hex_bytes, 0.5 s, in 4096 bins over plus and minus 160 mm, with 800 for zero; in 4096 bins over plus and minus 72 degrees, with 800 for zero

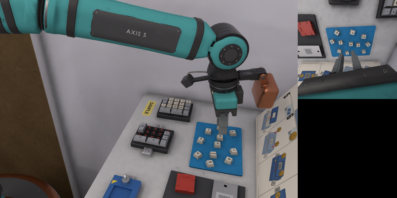R 184 473 559, 11 99 -1, 6 0 100, 23. Camera 566, -1 57 82, 100 1 0

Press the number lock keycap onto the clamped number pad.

8BD73592F806791816C98
